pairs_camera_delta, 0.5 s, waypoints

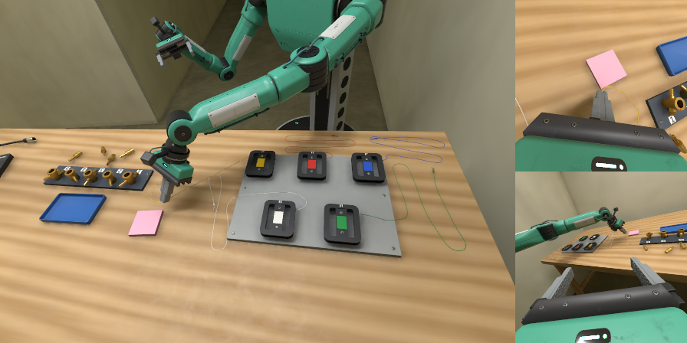R -306 -430 988, 38 75 -54, -90 43 -3, 110. L -255 71 715, -33 86 39, -77 -48 41, 0. Camera 586, -13 -66 -74

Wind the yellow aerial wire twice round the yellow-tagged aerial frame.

R: position x=-1 y=+1 z=+0 | L: position x=+77 y=+58 z=-67 rotation rx=+0.2 ry=-12.3 rz=-7.3 grip=+2
